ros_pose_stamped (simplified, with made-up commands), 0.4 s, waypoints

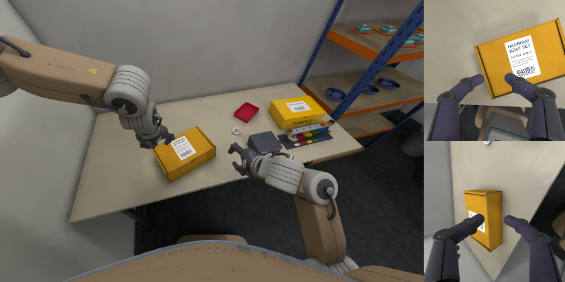R 391 -76 180, 62 34 -71, -62 -34 -71, 30, tips 0 -24 146, 0 23 147. L 442 195 195, 35 12 -93, 33 -94 0, 32, tips 0 25 146, 0 -24 147. Base. Head 0 52. Camera 92 0 660, 62 0 -79, 0 -100 0
right_pose: {position: {x: 0.3915, y: -0.0765, z: 0.1795}, orientation: {x: -0.796, y: 0.469, z: -0.194, w: 0.330}}
right_gripper: {position: 0.0302}
right_thumb: {thumb_x: 0.0000, thumb_y: -0.0238, thumb_z: 0.1458}
right_index: {index_x: 0.0000, index_y: 0.0231, index_z: 0.1466}
left_pose: {position: {x: 0.4422, y: 0.1951, z: 0.1947}, orientation: {x: -0.968, y: -0.165, z: -0.187, w: 0.031}}
left_gripper: {position: 0.0317}
left_thumb: {thumb_x: 0.0000, thumb_y: 0.0245, thumb_z: 0.1462}
left_index: {index_x: 0.0000, index_y: -0.0238, index_z: 0.1466}
base: {forward: 0.0000, left: 0.0000, turn_left: 0.000}
head: {pan: 0.001, tilt: 0.901}

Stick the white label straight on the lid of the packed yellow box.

finished: true
